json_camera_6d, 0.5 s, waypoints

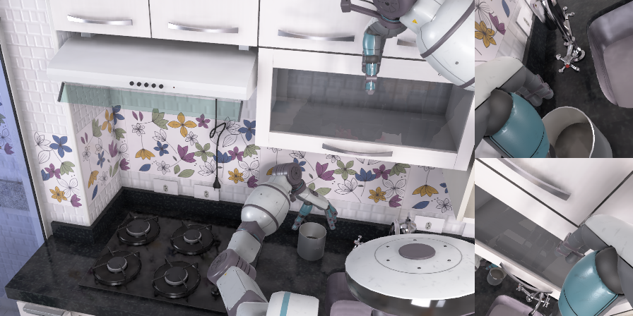R 315 -194 1130, -2 87 50, 22 -48 85, 119, tips 21 -14 152, 30 130 154, 6 130 155. L 292 257 1816, -2 87 50, -99 3 -9, 119, tips 21 14 152, 30 -130 154, 6 -130 154. Camera 1265, 1 -87 -50
{"right": {"position": [0.315, -0.194, 1.130], "rotation": [-0.975, -0.124, 0.184, 0.222, -0.484, 0.846], "gripper": 0.119, "thumb": [0.021, -0.014, 0.152], "index": [0.030, 0.130, 0.154], "middle": [0.006, 0.130, 0.155]}, "left": {"position": [0.292, 0.257, 1.816], "rotation": [0.099, 0.498, -0.862, -0.995, 0.034, -0.094], "gripper": 0.119, "thumb": [0.021, 0.014, 0.152], "index": [0.030, -0.130, 0.154], "middle": [0.006, -0.130, 0.154]}}

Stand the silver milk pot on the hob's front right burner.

{"right": {"position": [0.315, -0.194, 1.130], "rotation": [-0.975, -0.125, 0.184, 0.222, -0.484, 0.846], "gripper": 0.119, "thumb": [0.021, -0.014, 0.152], "index": [0.030, 0.130, 0.154], "middle": [0.006, 0.130, 0.155]}, "left": {"position": [0.292, 0.292, 1.835], "rotation": [0.098, 0.499, -0.861, -0.995, 0.035, -0.093], "gripper": 0.119, "thumb": [0.021, 0.014, 0.152], "index": [0.030, -0.130, 0.154], "middle": [0.006, -0.130, 0.154]}}
